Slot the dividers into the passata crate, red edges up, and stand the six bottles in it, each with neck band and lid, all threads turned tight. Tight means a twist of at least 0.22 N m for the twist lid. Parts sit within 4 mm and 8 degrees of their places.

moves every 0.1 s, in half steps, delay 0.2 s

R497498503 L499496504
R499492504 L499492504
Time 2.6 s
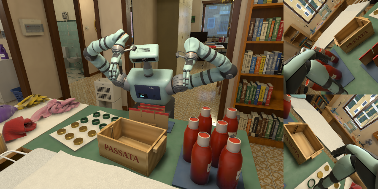C521 R467552466500600500468500405080t513490603i518589604m503590605e417531532 L555563463500600500532500595081t513510603i518411604m503410605e625558497

R501480506e505484507 L501482506e499486502
R501468508497500500500e505468512 L501470508497500500500e502470507
R501458511e506456515 L499458510e504454514
R501452508e510450513 L501452508e503448513
R499446504e514446514 L501444506e499444510
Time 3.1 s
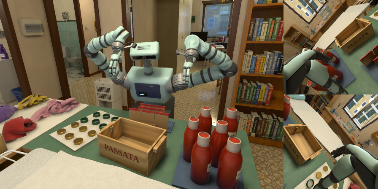C521 R467547467500600499468499405080t513490603i518589604m503590605e418527534 L555558464500600499532501595081t513510603i518411604m503410605e625555498

R497448500e513448513 L499446502e498444509
R497456500e509454511 L497454500e499448510
R499460502e508458509 L497458500e501452511
R499462502e506460508 L497462503e502456510
R497460503e508458509 L499460504e502454510
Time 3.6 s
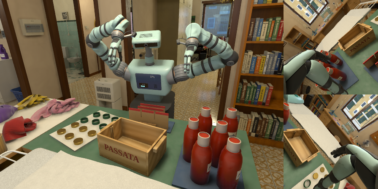C521 R467533468500600500468499405080t513490603i518589604m503590605e422512539 L556545464500600499532501595081t513510603i518411604m503410605e626539502

R499460504e508458509 L499460504e501454508
R500460503e508460506 L497458503e499456507
R497462500e509460505 L499460502e501456506
R497460500e508458506 L497460500e501456506
R497456500e509456508 L497456500e498452506
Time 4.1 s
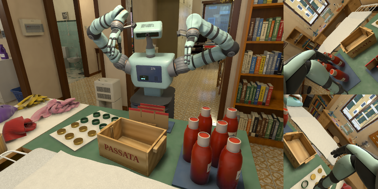C521 R467522468500600499468499405080t513490603i518589604m503590605e424500542 L555534465500600499532501595081t513510603i518411604m503410605e626527505

R499458502e510458506 L499456502e498454506
R497462503e509462505 L497460503e499458504
R496462502e509462505 L499460502e497460503
R497462500e507462504 L497460500e499462502
R499462502500500500500e509462502 L497460500e497460500
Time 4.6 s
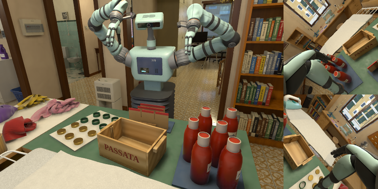C521 R467512467500600499468499405080t513490603i518589604m503590605e427488545 L555523464500600499532501595081t513510603i518411604m503410605e626514507

R497462500e509462502 L499462502500500500500e499460502
R497468500e507462504 L499468502e500462503
R497478500e504470501 L496476502e499468502
R497490500501500498500e501486498 L497488500500500500500
hold
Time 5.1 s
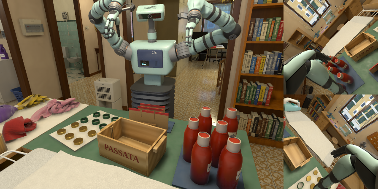C521 R467502466500600500468500405080t513490603i518589604m503590605e429476546 L555514463500600500532500595081t513510603i518411604m503410605e626503508

hold
hold
hold
hold
B502504498
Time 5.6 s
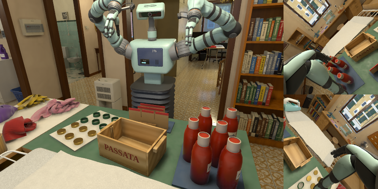C521 R467503466500600501468501405080t513490603i518589604m503590605e429475546 L555514463500600500532500595081t513510603i518411604m503410605e626501508

B508516494
L501498498 B516529489
B522539484
B524543482
B522541484
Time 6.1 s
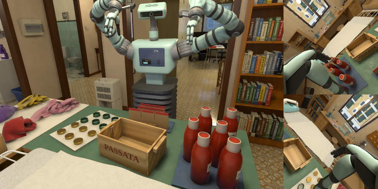C521 R469502462501600500465500406080t513490603i518589604m503590605e434475542 L557513457500600499535501594081t513510603i518411604m503410605e630501500

B518533487
R488492521 B511520492
hold
hold
hold
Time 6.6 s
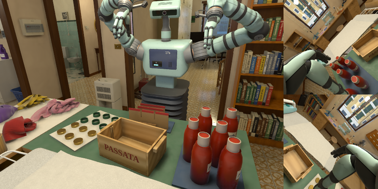C521 R479503446500600501461501408080t513490603i518589604m503590605e445474532 L567514436499600500539500592081t513510603i518411604m503410605e640501478

hold
hold
hold
hold
hold
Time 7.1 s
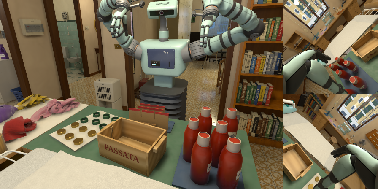C521 R477502448500600501461501408080t513490603i518589604m503590605e446475531 L565514439500600500539500592081t513510603i518411604m503410605e640501479

hold
hold
L485514508t500496501i500504501m500504500
L473538511t500490501i500510501m500510500
L453560518t500489501i500512501m500512500
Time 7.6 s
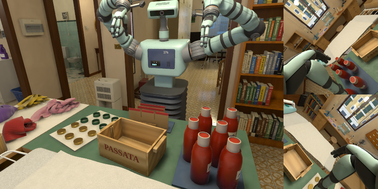C521 R477502449500600500461500408080t513490603i518589604m503590605e446474531 L565514440500600500539500592081t513510603i518411604m503411605e640501479

L436578527t500487500i500512500m500512500
L424590535t500489500i500511500m500512500
L418596539t500489500i500511500m500512500
L418596539500498500500t500487500i500511500m500512500
L421596536t500488500i500511500m500512500
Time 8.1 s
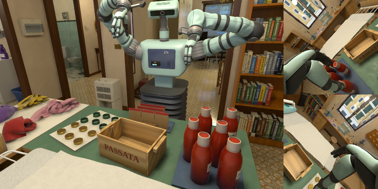C521 R478502448500600500461501408080t513490603i518589604m503590605e446474531 L549535445500600500539500592053t513494605i518429606m504428605e633503471

L421598536t500490500i500508500m500511500
R500498503 L421598536t500497500i500506500m500505500
L420598537t500497500i500504500m500504500
L420598537t500497499i500503499
L421598536t501485496i500510497m500506498
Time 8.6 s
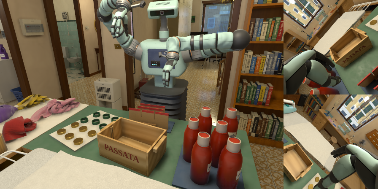C521 R478502448500600500461501408080t513490603i518589604m503590605e446474531 L527563455500600500538500593026t513481605i518442606m504443605e609512455

L425596534t500498500i500502500m500501500
L437582528t501490498i500507499m500504499
L451566522t499505502i500496502m500498501
L471546513i500496501
L488528505
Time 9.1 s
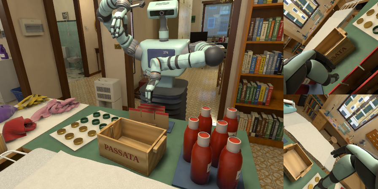C521 R477502448500600500461501408080t513490603i518589604m503590605e446474531 L507589464501600500538500593011t513471603i518450604m504447605e581528450

L497512503
Lt500501500
hold
hold
hold
hold
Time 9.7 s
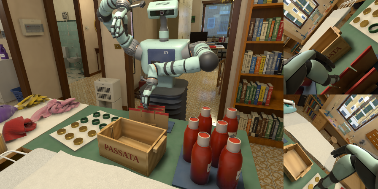C521 R477502448500600500461501408080t513490603i518589604m503590605e446474531 L504595465500600500538500593020t512477605i518444606m504445605e576534450

L502494501
hold
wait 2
L503512500500498500500
L505526497
L504536498
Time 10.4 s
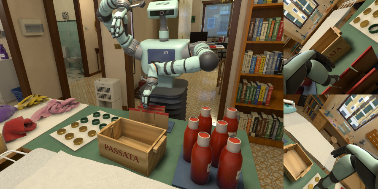C521 R477502448500600500461501408080t513490603i518589604m503590605e446474531 L504595465500600500538500593020t512477605i518444606m504445605e576534450

L504540501
L502538501
L500530503
L500516503
hold
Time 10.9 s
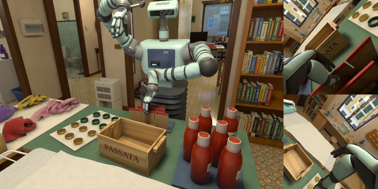C521 R477502448500600500461501408080t513490603i518589604m503590605e446474531 L504605464500600500537500593020t512477605i518444606m504445605e576541451

hold
hold
Lt500494500i500506500m500505500
hold
Li500507500m500505500
Lt500495500i500507500m500506500
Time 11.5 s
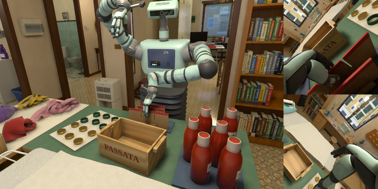C521 R477502448500600500461501408080t513490603i518589604m503590605e446474531 L504607464500600500537500593015t512474605i518447606m504447606e576543451

Lt500495500i500507500m500505500
Lt500495500i500507499m500506500
Lt500494500m500506500
Lt500496498i500504498m500501499
Lt501494497i499505498
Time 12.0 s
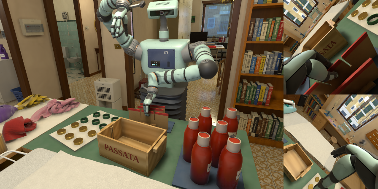C521 R477502448500600500461501408080t513490603i518589604m503590605e446474531 L504607464500600500537500593001t513468605i518456606m504455606e576543451

Lt501494497
L502486501i499504499
L502468501
L501450498
L501440493502502501500
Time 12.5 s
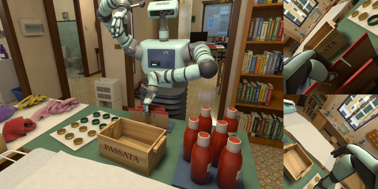C521 R477502448500600500461501408080t513490603i518589604m503590605e446474531 L504605464500600500537500593000t513468604i517456606m504455605e576543451

L498426480502506501500
L497408466502510501500
L494406454502512501500
L488418443500510503500
L479440425500508503500
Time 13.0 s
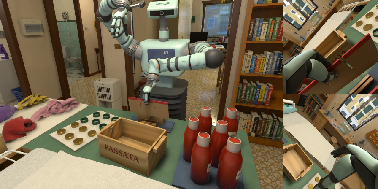C521 R477502448500600500461501408080t513490603i518589604m503590605e446474531 L504586458499600501542499591000t512468604i517456606m504454605e581530450

L469466406499506502500
L460484391499506502500
L454494381
L455498385499504502500
L461500400
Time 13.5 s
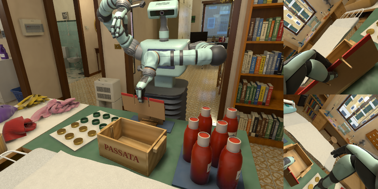C521 R477502448500600500461500408080t513490603i518589604m503590605e446474531 L495574433498600502549499587000t512468604i517456606m504454605e584527450

L470500423499502502500
L480500446
L489500470
L495500491
hold
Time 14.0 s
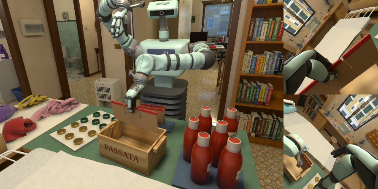C521 R477502448500600500461500408080t513490603i518589604m503590605e446474531 L487575410498600503551498586000t512468604i517456606m504454605e572532451

L500498503
L500498503499500502500
hold
hold
L501500506494498501500
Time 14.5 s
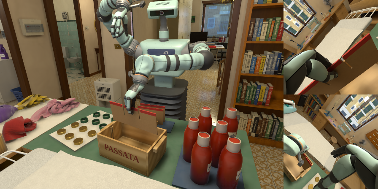C521 R477502448500600500461501408080t513490603i518589604m503590605e446474531 L486575409497600502551500586000t512468604i517456606m504454605e571532451

L498502509489496501500
L497504513486494501500
L497506513485494503500
L497504510486496501500
L498502509489496501500
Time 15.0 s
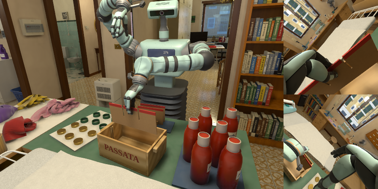C521 R477502448500600500461501408080t513490603i518589604m503590605e446474531 L485576410496600493548508588000t512468604i517456606m504454605e571533451

L499500507
hold
Lt500496499i500505498m500502499
L500496503
L500498503
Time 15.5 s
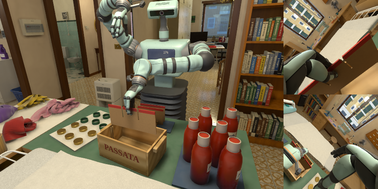C521 R477502448500600500461501408080t513490603i518589604m503590605e446474531 L485577411495599487546514588000t512468604i517456606m504454605e572534451

L500504503497498500500
L502510501
L502512501
L500514503
L500514503
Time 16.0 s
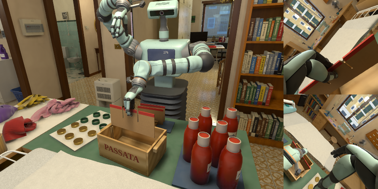C521 R477502448500600500461501408080t513490603i518589604m503590605e446474531 L485579411495599486545515588000t512468604i518457605m503454605e571535451

L500514503502500501500
L503512503502500504500t501494498i500503499
L506510499502500507500
L507508498503500505500
L506508499503500505500
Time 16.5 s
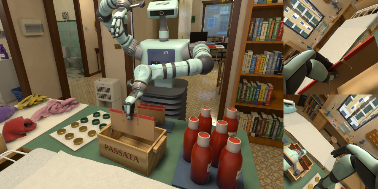C521 R477502448500600500461501408080t513490603i518589604m503590605e446474531 L485584411493599487545515588000t512468604i518457606m503454605e571537451

hold
hold
hold
L500472503
L502448501
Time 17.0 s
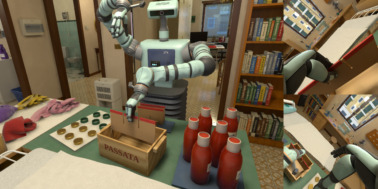C521 R477502448500600500461501408080t513490603i518589604m503590605e446474531 L485585411490599488544515589000t512468604i518457606m503454605e573539451

L503442503
L502448504
L500468503
hold
hold
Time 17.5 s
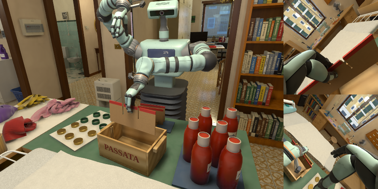C521 R477502448500600500461500408080t513490603i518589604m503590605e446474531 L485574411490599488544515589000t512468604i518457606m503454605e574534451

Lt502495499m500501500
hold
L500504503502498494500
L497512503503494490500
L495514503502494488500
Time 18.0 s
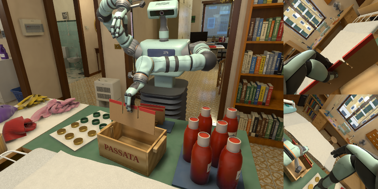C521 R477502448500600500461501408080t513490603i518589604m503590605e446474531 L485574411491599489544514589000t513468605i518457606m503454605e574533451

L497516503502494488500
L500516503
L500514503
L500514503
L500514503
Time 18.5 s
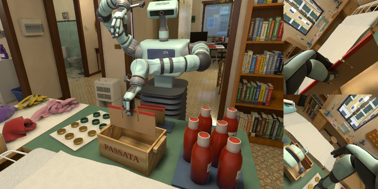C521 R477502448500600500461501408080t513490603i518589604m503590605e446474531 L484579411500600491541509591000t513468605i518457606m503454605e568534452

L500512503502500501500
L500510503
L504510501502500504500
L506508499503500505500
L506508499503500505500
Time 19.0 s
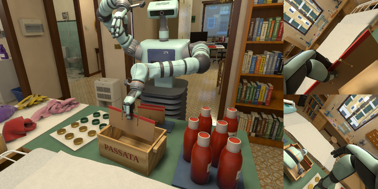C521 R477502448500600500461501408080t513490603i518589604m503590605e446474531 L484583411499600492541508591000t513468605i518457606m503454606e568536452

L506506499502500504500
L504502501
Le500496500
hold
hold
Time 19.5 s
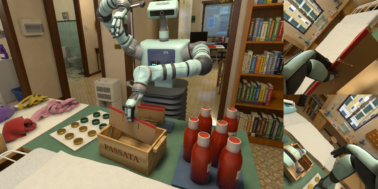C521 R477502448500600500461501408080t513490603i518589604m503590605e446474531 L485586410495600494541508591000t513468605i518457606m503454606e570538452

L500472503
L500448503
L503442503
L503448503
L500468503
